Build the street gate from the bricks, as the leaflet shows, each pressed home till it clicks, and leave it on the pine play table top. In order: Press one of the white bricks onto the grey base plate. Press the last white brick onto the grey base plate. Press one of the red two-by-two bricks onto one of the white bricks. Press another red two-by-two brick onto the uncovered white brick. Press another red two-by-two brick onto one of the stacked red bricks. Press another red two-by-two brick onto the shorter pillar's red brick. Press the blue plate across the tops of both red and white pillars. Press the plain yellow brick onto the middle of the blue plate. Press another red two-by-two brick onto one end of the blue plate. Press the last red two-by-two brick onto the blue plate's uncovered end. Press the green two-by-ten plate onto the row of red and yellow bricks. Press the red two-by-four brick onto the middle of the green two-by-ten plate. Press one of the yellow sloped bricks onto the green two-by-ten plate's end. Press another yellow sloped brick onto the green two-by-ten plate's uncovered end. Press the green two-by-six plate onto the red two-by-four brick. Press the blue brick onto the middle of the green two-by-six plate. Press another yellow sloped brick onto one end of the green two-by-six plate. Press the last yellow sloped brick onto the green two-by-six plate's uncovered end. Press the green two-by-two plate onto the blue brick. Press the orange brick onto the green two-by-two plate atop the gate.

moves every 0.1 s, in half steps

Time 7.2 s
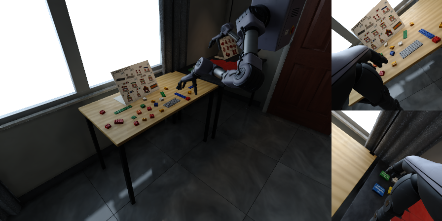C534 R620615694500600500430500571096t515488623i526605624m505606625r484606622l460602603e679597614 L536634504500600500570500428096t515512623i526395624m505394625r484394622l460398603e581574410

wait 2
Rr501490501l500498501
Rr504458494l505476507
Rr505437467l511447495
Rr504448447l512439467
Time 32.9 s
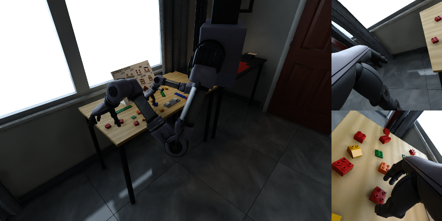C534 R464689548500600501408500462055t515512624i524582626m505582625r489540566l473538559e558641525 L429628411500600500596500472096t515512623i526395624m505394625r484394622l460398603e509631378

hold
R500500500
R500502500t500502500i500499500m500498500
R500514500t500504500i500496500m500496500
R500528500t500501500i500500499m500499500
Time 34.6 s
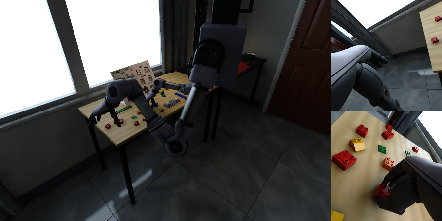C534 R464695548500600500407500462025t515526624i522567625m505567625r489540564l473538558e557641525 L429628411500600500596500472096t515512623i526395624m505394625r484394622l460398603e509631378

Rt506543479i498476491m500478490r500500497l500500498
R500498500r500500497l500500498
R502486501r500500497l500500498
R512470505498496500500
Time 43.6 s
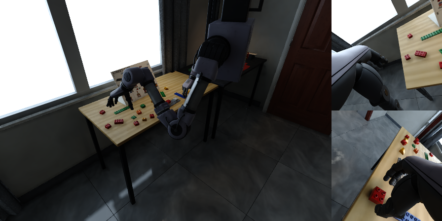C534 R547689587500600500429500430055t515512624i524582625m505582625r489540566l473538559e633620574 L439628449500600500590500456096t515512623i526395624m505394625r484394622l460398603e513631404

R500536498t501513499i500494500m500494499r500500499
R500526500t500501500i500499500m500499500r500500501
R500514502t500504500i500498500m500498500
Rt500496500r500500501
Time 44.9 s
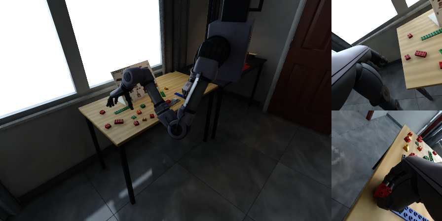C534 R547695587500600500429500429027t515524626i522567626m505567627r489540566l473538559e630624570 L439628449500600500590500456096t515512623i526395624m505394625r484394622l460398603e513631404

Rt505541480i499482492m500483490
Rt505543479i498479492m500480490r500500497l500500497
Rt505543478i498475491m500477489r500500497
Rt506542479l500500498
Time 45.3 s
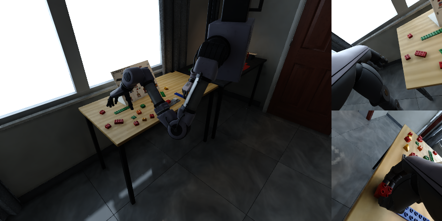C534 R547695587500600500429500429025t514528624i522568625m505568625r489540562l473538556e630624570 L439628449500600500590500456096t515512623i526395624m505394625r484394622l460398603e513631404

R500498500r500500497l500500498
R498486499r500500497l500500498
R489472499
R459462494r500501497l500501498
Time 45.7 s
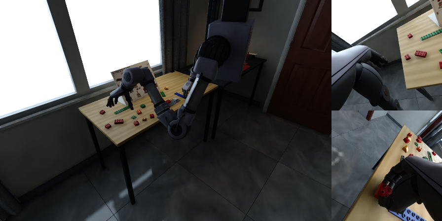C534 R546692587500600500429500429025t514528624i522568625m505568625r489540559l473538554e631623571 L439628449500600500590500456096t515512623i526395624m505394625r484394622l460398603e513631404

R429460487500498500500
R409462482500496502500
R409468484r500501499l500501498
R423478488500498500500
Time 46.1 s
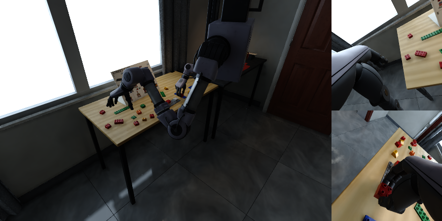C534 R529684584500600500430500428025t514528624i522568625m505568625r488542557l473539552e615632566 L439628449500600500590500456096t515512623i526395624m505394625r484394622l460398603e513632404

R440488490
R459498492
R476502494
R489504499502498500500
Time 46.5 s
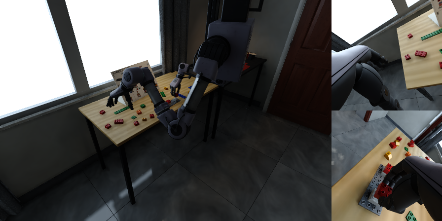C534 R520683582500600500431500428025t514528624i522567625m505568625r488542556l472540551e603636561 L439628449500600500590500456096t515512623i526395624m505394625r484394622l460398603e513632404

hold
R500500500500500500500
hold
Rt508543479r500501499l500501500
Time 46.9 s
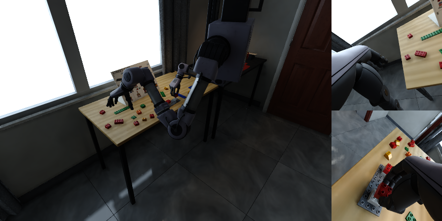C534 R519683582500600500431500427025t514528624i522567625m505568625r488542556l472540551e602637561 L439628449500600500590500456096t515512623i526395624m505394625r484394622l460398603e513631404

R500504502
R503508503498502499500
R502510501
R500510500
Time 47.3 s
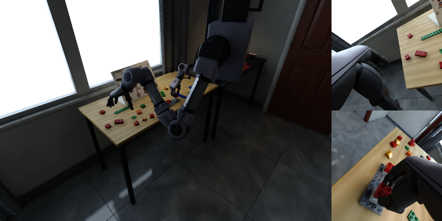C534 R520685582501600499431500428025t515528624i522568625m505567625r488543555l472541551e602637561 L439628449500600500590500456096t515512623i526395624m505394625r484394622l460398603e513631404

R498510499
R500508500
R500508502
R500506500
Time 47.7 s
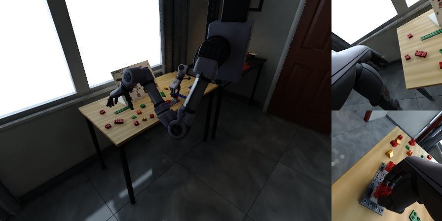C534 R520687582501600499431500428025t515528624i522568625m505567625r488543555l472541551e602637560 L439628449500600500590500456096t515512623i526395624m505394625r484394622l460398603e513631404

R500504500
R500506500
R500506500
R500506500
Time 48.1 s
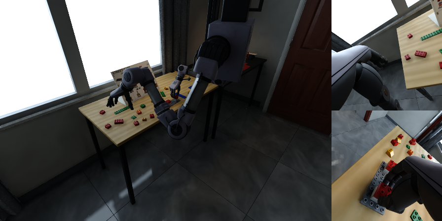C534 R519688582501600499431500428025t516527624i522568625m505567625r488543555l472541551e602637560 L439628449500600500590500456096t515512623i526395624m505394625r484394622l460398603e513631404

R503510497
R505514497
R505518497
R507520496
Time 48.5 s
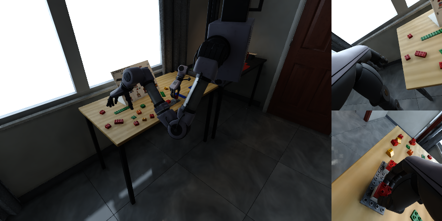C534 R519688582500600499431500428025t516527624i522567625m505567625r488543555l472541551e602637560 L439628450500600500590500456096t515512623i526395624m505394625r484394622l460398603e513631404

R507522496t505543478m500478490
R509524496
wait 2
R503510497
R502500500
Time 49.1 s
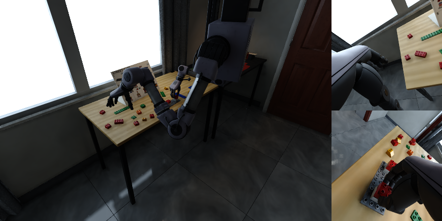C534 R519688582500600499431499428025t515527624i522567625m505567625r488543555l472541551e602637560 L439628450500600500590500456096t515512623i526395624m505394625r484394622l460398603e513632404

R500496500
R500494500
R500492500
R500494500
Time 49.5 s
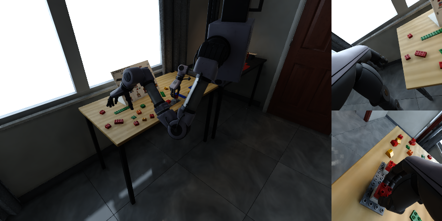C534 R520687582501600499431500428025t515527624i522567625m505567625r488543555l472541551e602637560 L439628449500600500590500456096t515512623i526395624m505394625r484394622l460398603e513632404

hold
hold
hold
R500500500502496501500
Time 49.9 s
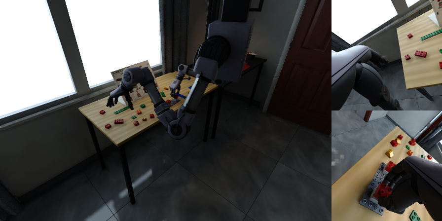C534 R520687582501600499431500428025t515527624i522567625m505567625r488543555l472541551e602637560 L439628449500600500590500456096t515512623i526395624m505394625r484394622l460398603e513631404

R500500500503492503500
R500500500503492503500
R500502502
R500504500
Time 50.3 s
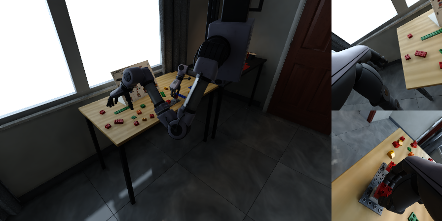C534 R520687582499600501434500425025t515527624i522567625m505567625r488543555l472541551e602637560 L439628449500600500590500456096t515512623i526395624m505394625r484394622l460398603e513631404

R500504500
R500504500
R500504500
R500504500
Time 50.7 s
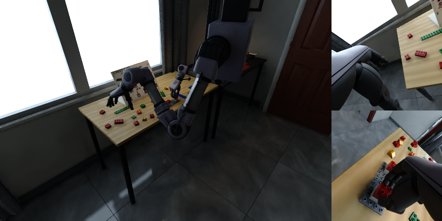C534 R520688582499600501434500425025t515527624i522567625m505567625r488543555l472541551e602637560 L439628449500600500590500456096t515512623i526395624m505394625r484394622l460398603e513631404

R500506500
R502510500
R503512497
R505516497
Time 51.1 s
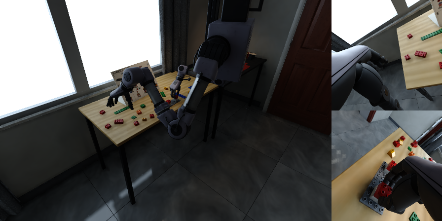C534 R519688582498600501434500425025t515527624i522567625m505567625r488543555l472541551e602637560 L439628450500600500590500456096t515512623i526395624m505394625r484394622l460398603e513631404

R507518496
R507520496
R507522496
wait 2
R503510497
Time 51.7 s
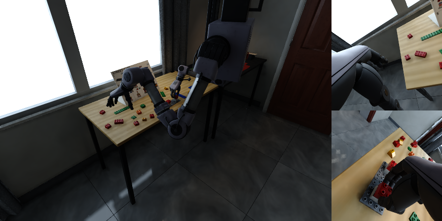C534 R519688582498600501434499425025t514527624i522567625m505567625r488543555l472541551e602637560 L439628450500600500590500456096t515512623i526395624m505394625r484394622l460398603e513631404

R501500498
R500496500
R500492500
R500492500
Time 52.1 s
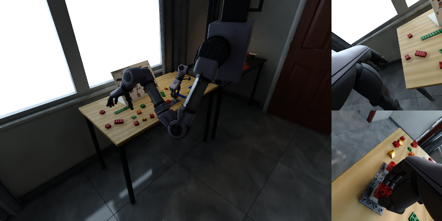C534 R519687582499600501434500425025t514527624i522567625m505567625r488543555l472541551e602637560 L439628449500600500590500456096t515512623i526395624m505394625r484394622l460398603e513632404

R500494500
hold
hold
hold
R500500500500502498500
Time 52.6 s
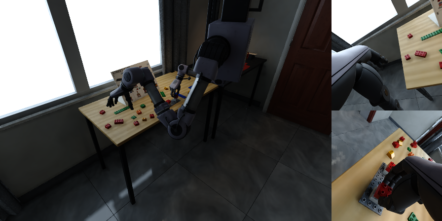C534 R520686582499600501434500425025t514527624i522567625m505567625r488543555l472541551e602637560 L439628449500600500590500456096t515512623i526395624m505394625r484394622l460398603e513631404

R500500500498504499500
R500502500
R502504501500502500500
R500504500
